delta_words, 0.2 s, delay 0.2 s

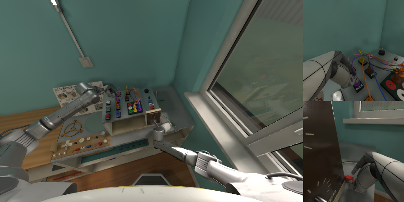R 105 853 456, -20 83 52, 94 0 35, 11, tips 15 31 134, 17 70 135, 7 47 80, -11 43 71. L -281 576 551, 44 90 3, 0 4 -100, 0, tips 17 -40 134, 18 -62 135, 7 -49 67, -11 -47 60. Base. Head 0 49. Camera 1636, 0 75 66, 100 0 0

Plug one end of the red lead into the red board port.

R down 8 away 2 close 1t500500500i499500500m500500500r500500500 L right 1 down 19 tipaway 0 open 1t504470486i505528486m500500500r500501500 B500500500 E499500
